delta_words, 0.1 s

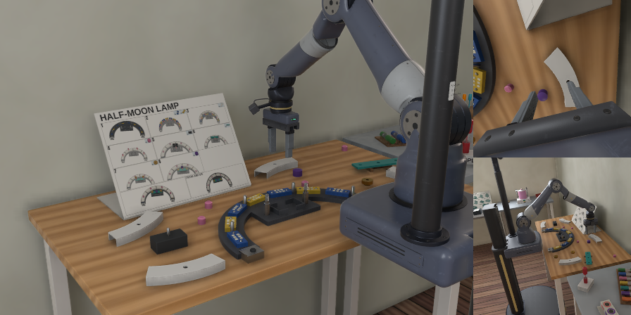R 123 536 1630, 1 100 -1, -60 1 80, 62. Base. Camera 612, 0 32 95, 100 1 0

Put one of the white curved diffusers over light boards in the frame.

R left 10 down 14 away 29 ccw 6 B500500500
